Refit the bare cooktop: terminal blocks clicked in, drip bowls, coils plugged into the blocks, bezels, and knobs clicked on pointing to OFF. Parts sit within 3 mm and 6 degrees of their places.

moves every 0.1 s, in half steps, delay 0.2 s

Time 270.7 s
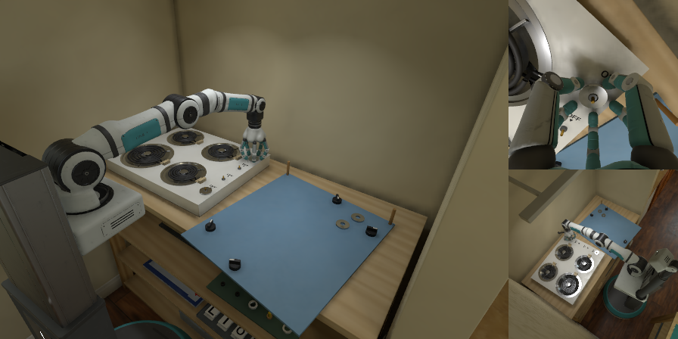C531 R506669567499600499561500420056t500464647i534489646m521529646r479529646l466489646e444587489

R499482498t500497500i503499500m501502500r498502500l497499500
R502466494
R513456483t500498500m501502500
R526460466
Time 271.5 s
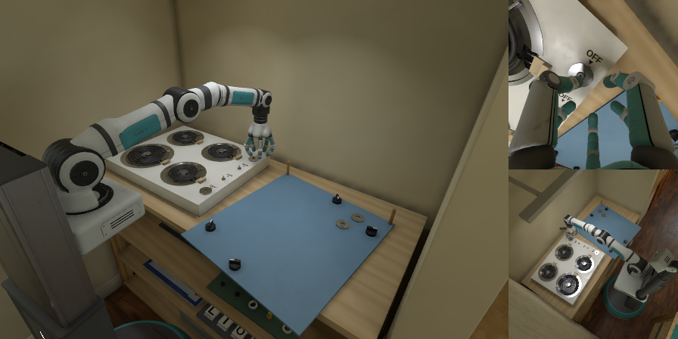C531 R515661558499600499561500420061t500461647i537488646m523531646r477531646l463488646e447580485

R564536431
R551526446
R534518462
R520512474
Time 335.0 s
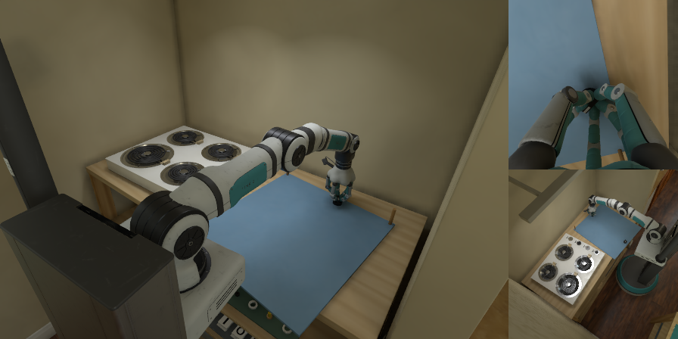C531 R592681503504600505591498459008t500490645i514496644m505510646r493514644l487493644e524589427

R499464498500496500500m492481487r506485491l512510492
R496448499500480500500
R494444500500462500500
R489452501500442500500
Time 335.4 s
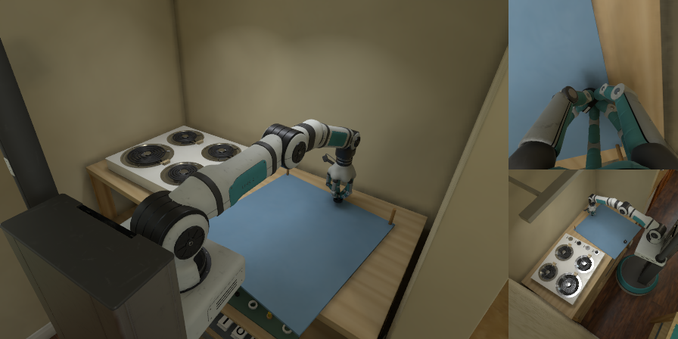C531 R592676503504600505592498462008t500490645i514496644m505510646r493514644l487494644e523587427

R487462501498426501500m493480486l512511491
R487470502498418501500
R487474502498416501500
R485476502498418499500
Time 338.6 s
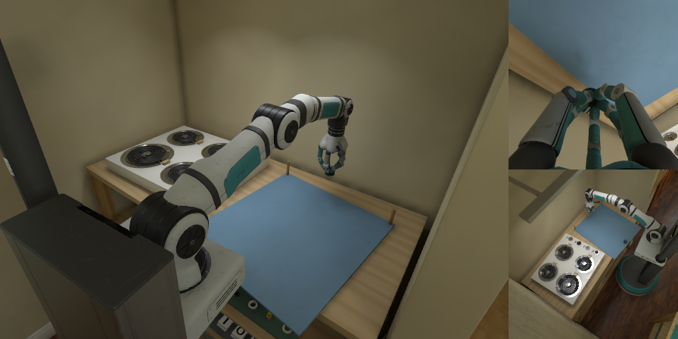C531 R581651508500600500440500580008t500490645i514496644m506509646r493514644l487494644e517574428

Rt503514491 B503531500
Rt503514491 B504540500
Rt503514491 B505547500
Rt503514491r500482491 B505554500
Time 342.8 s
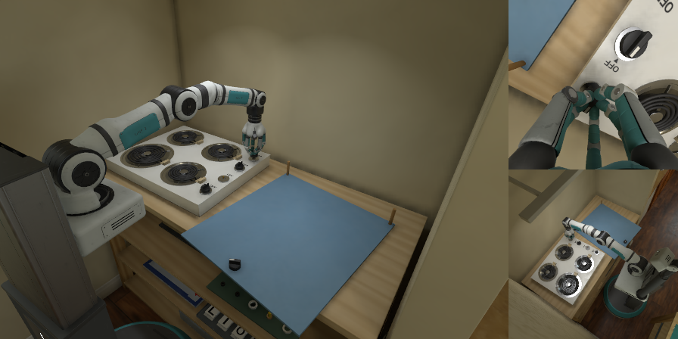C531 R505662564497600500440499580008t500490645i514496644m506509646r492514645l486495644e444580486

Rt504514491
Rt504514491
Rt504514491
R499506498t504514491
Rt504514491
Rt504514491
R497504495t504514491
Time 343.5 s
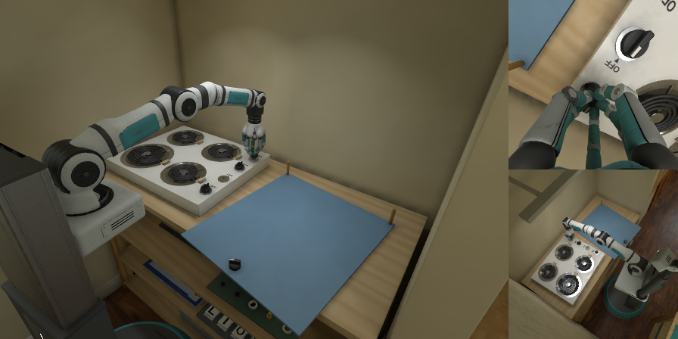C531 R506663564498600500440498580008t500490645i514496644m506509645r492514644l486494644e444580486

R497504497t504514491
R498500499t504514491l508518491
R501498496t504514491
R502498494t504514491
R501500496t504514491
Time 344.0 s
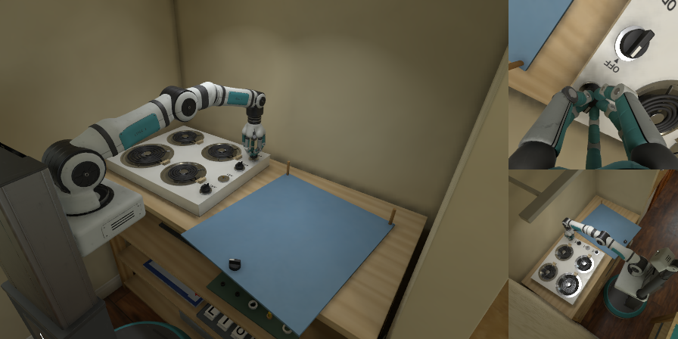C531 R505663565497600500440498580008t500490645i514496644m506509645r492514644l486495644e444580486

R499504496t504514491r498479490
R499508496499498502500t504514491
R499506496t504514491
R499506496t504514491
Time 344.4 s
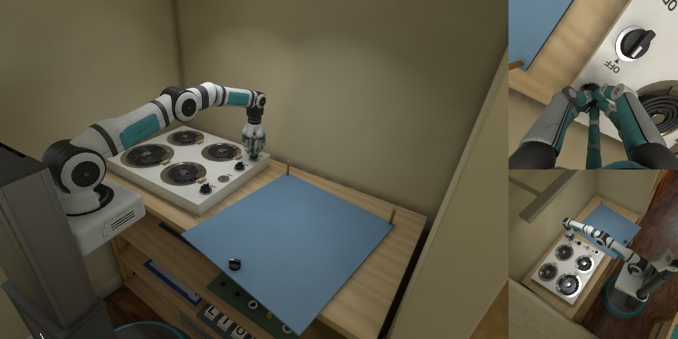C531 R505664564497600500440498580008t500490645i514496644m506509646r492514644l486495644e444580486

R499504498t504514491
R499504498t504514491
R499506496t504514491
R499508496t504514491
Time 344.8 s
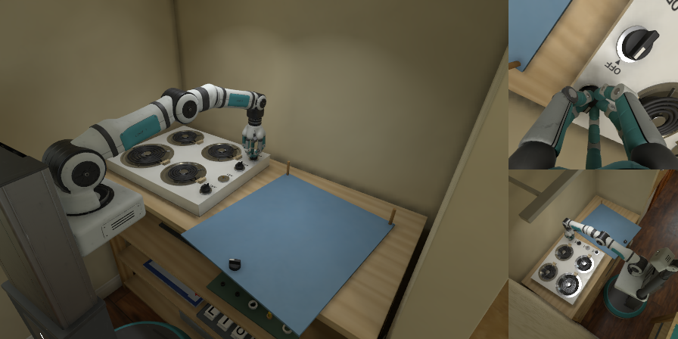C531 R505665564496600500440498580008t500490645i514496644m506509646r492514644l486495644e445582487

Rt504514491
R499510498t504514491
R499508498t504514491
Rt504514491
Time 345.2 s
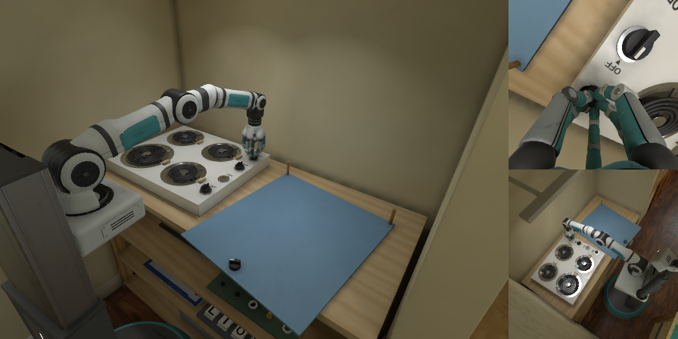C531 R505665565497600500440498580008t500490645i514496644m506509645r492514644l486495644e445582487

R497508497498500499500t504514491
R501498498500500500500t504514491
Rt504514491
Rt504514491
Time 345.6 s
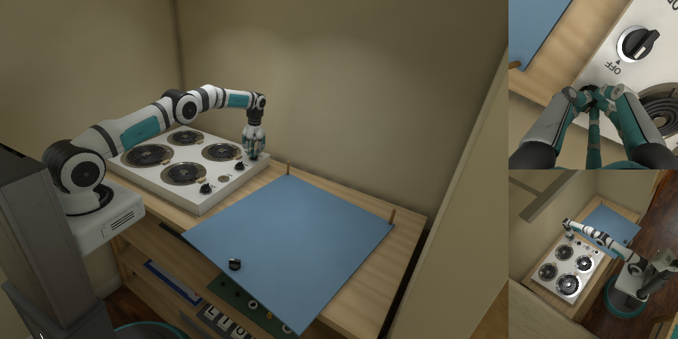C531 R505665565497600499439499580008t500490645i514496644m506509645r492514644l486495644e445583487

Rt504514491
Rt504514491
Rt504514491m498478487
R499504498t504514491
R499510498t504514491
R499518498t504514491
R499526498t504514491
R499530498500502500500t500513492i483505489m488483486r509484489l516506490
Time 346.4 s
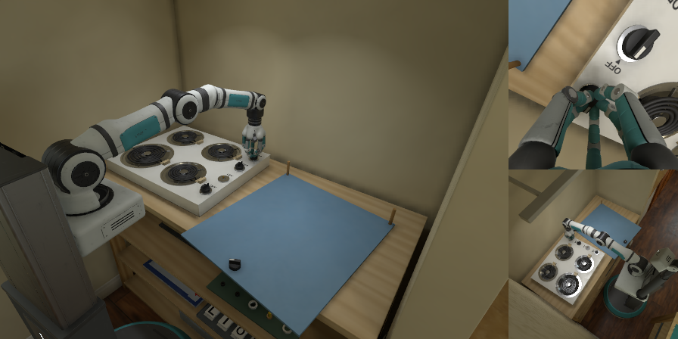C531 R505665565497600500439498580008t500490645i514496644m506509645r492514644l486495644e445583487

R501534498
R501534498
hold
R501526498
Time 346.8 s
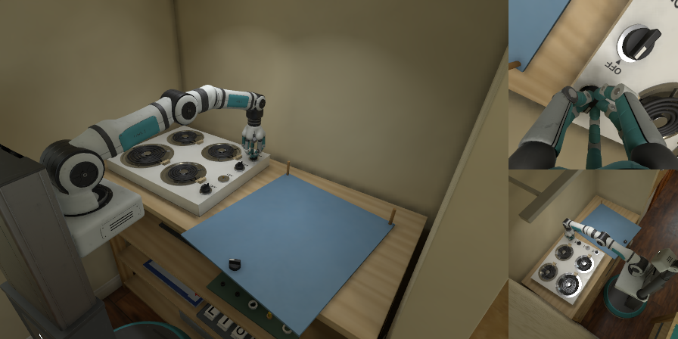C531 R505666565498600501440498580008t500491644i514496644m506510645r493514644l487494644e445583487

R501516498
R501508498
R501500498
R501496498
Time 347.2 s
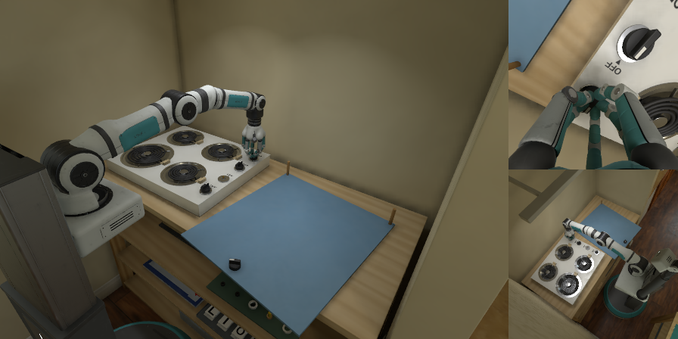C531 R505666565497600500440498580008t500491644i514496644m506510645r494514644l488494643e445583487

hold
hold
Rt500509495i488504493m492487491r505489493l510505494
R501496498t500503498i496501498m498496497r502497498l503501498
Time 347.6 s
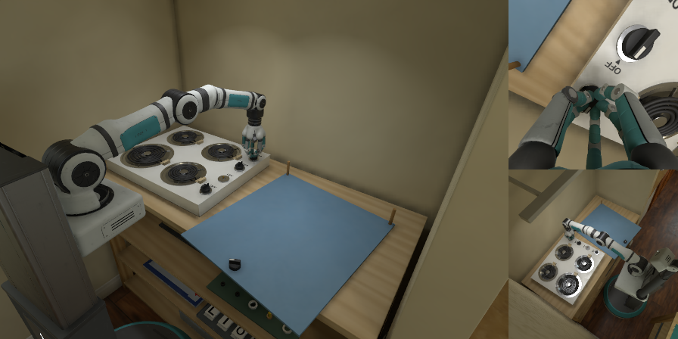C531 R505666565497600499440499580008t500491645i514496644m506510645r494514644l488494643e445583487

R501494498t500499500i501500500m500501500r499500500l499500500
hold
R499494498t500499500m500500499r499500500
R499492498i500500499m500500499l499500499
Rt500497499i502499499m502502499r498502499l497499499
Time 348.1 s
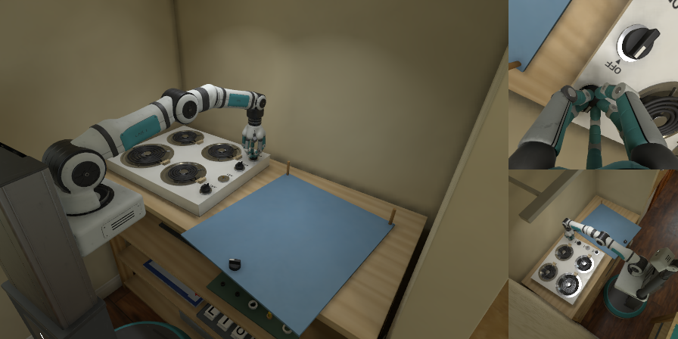C531 R505665565497600500440498580012t500489645i516496645m507512646r493516645l486493644e445582487

Rt500489500i508497500m506508500r493506500l491498501
R499498496t500484501i513495501m509511501r488510501l486497502
Rt500486502i513495502m509511502r490510502l486497503
Ri508497502m506507501r494506502l491499502
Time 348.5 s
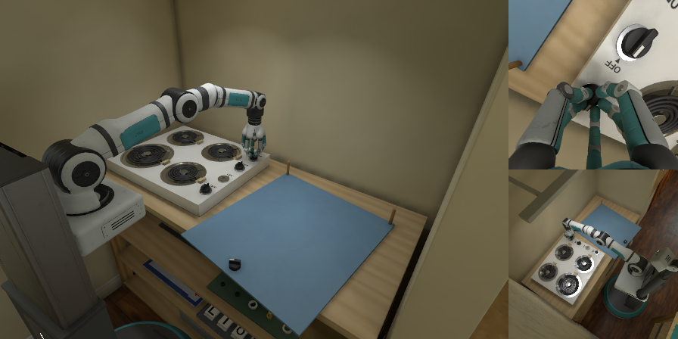C531 R505664565497600500440498580024t500482645i520494644m510516645r489520644l481492644e444581487

Ri502499501r498501501l497500501
Rm501501500r500499501
Rt500499500r501498500l501501500
Rr501498500
Ri499500500l501500500
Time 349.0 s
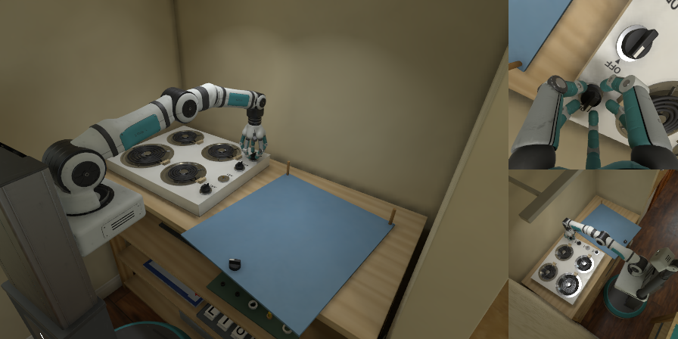C531 R505665565497600500440498580045t500471647i529490646m517524646r481526647l471490646e445581486

R499496498
R499482496
R498466491
R498460472500502500500
R495464446500504500500
R493476423500506500500
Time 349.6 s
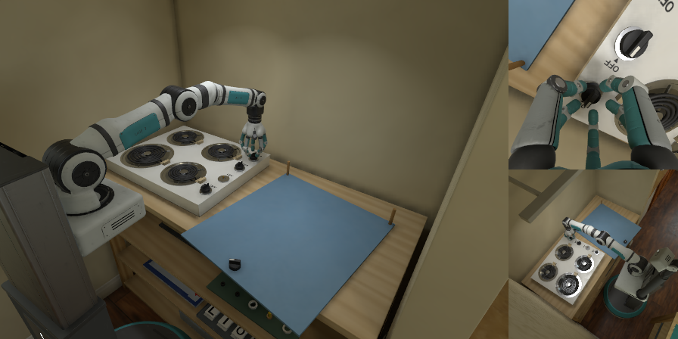C531 R505661564497600500440498580044t500470647i529490646m517524646r482525647l472490646e444578486

R491488408500508500500
R491498402500510500500
R488504388498510499500
R486510375498512499500
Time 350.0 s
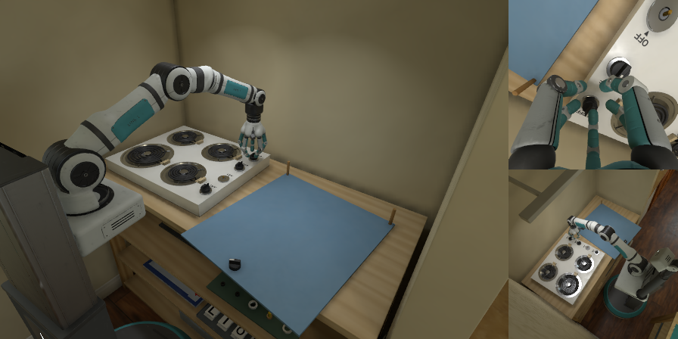C531 R504656549497600500444498583044t500470647i529490646m517524646r482525647l472490646e442558477

R488510369500512500500
R488512368500512500500
R486512367498512499500
R486512369498512499500
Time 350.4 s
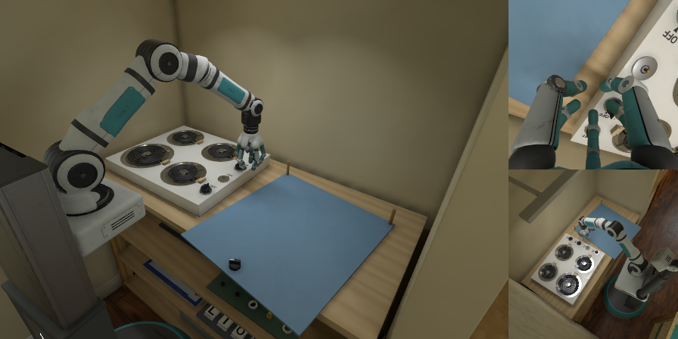C531 R502658524498600501451498587044t500470647i529490646m517524646r482525647l472490646e439541464

R488512369498512499500
R488512369498512499500
R488510369498512499500
R487510371498512499500
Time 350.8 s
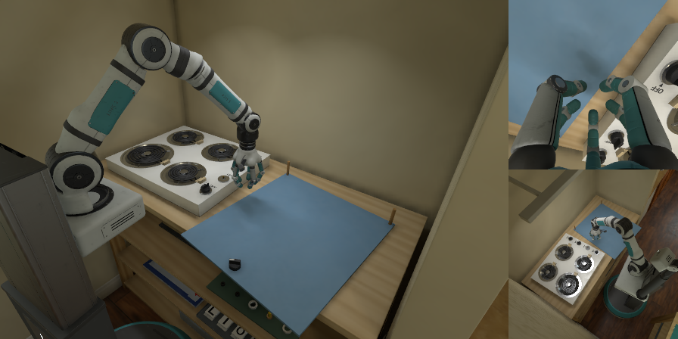C531 R499661495499600501460499591044t500470647i529490646m517524646r482525647l472490646e436531451

R487512371498512499500
R488512369498512499500
R486510369500512500500
R485510371500512500500
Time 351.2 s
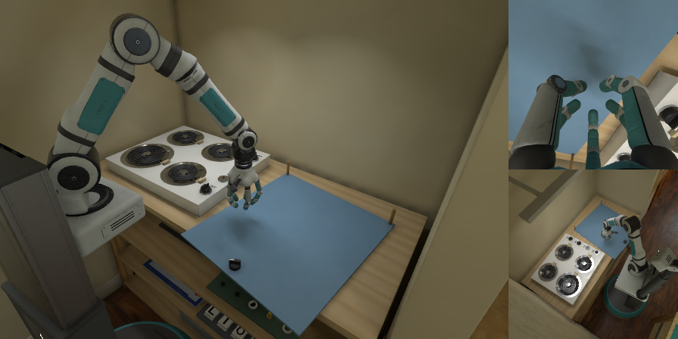C531 R496664467499600501468499595044t500470647i529490646m517524646r482525647l472490646e434525439

R487510371498512499500
R488512376498512499500
R489510393498510499500
R491508414498508499500
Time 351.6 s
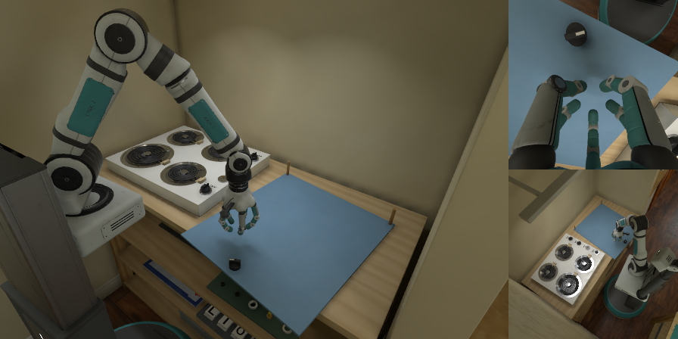C531 R493667438500600501477499597044t500470647i529490646m517524646r482524647l472490646e433523427

R494504440498506499500
R496502463498504499500
R498500485
R499500496
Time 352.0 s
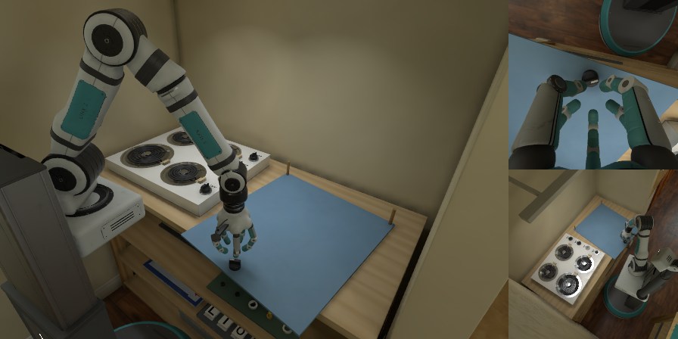C531 R491669419500600501483499599044t500470647i529490646m517524646r482524647l472490646e433522419

hold
hold
hold
hold
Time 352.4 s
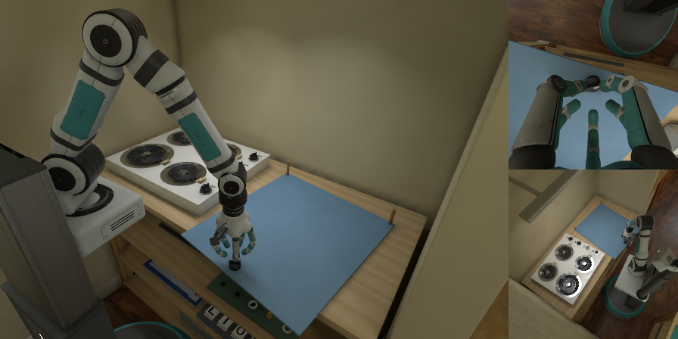C531 R491669417500600500484500599044t500470647i529490646m517524646r482524647l472490646e434522418

R499498502
R499498504
hold
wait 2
R500516500
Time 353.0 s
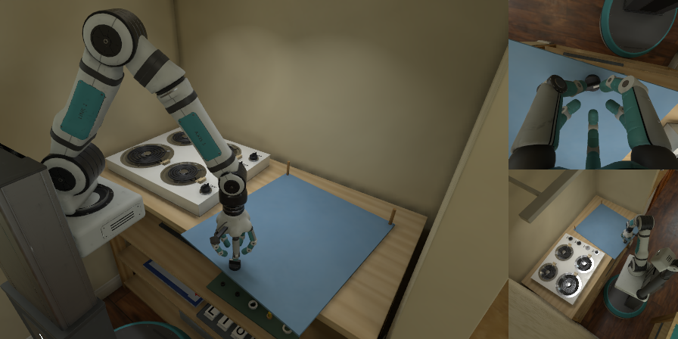C531 R491669417500600500484500599044t500470647i529490646m517524646r482524647l472490646e433522418

R499532502
R501540502
R501538502
R498530501
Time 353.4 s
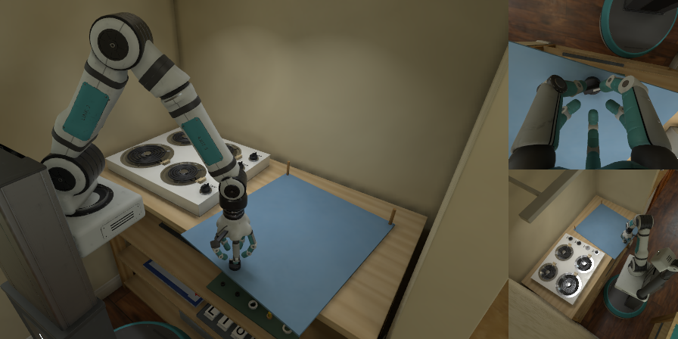C531 R492673418500600500484500599044t500470647i529490646m517524646r482524647l472490646e436524418

R498518499
hold
hold
R498500499
